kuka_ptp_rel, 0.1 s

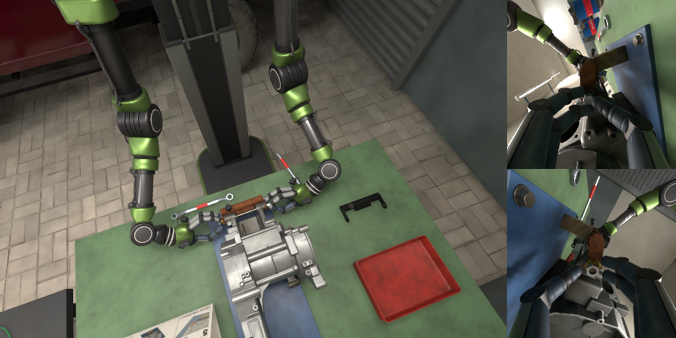R joints 22 8 58 60 -76 -149, 477 -142 864, 0 100 0, -53 0 85, 28, tips 0 -23 145, 12 22 146, -12 22 146. L joints 8 4 63 60 -67 -136, 479 48 865, 0 -100 0, 45 0 -89, 2, tips 0 9 142, 12 -18 148, -12 -2 143. Torso joints 725. Base. Camera 717 -54 1682, -43 10 -90, 33 94 -5

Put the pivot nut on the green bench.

R: PTP_REL {A1 -0.43, A2 0.58, A3 0.08, A4 -3.78, A5 -2.46, A6 6.92}
R: GRIP(29.5)
L: GRIP(0.0)
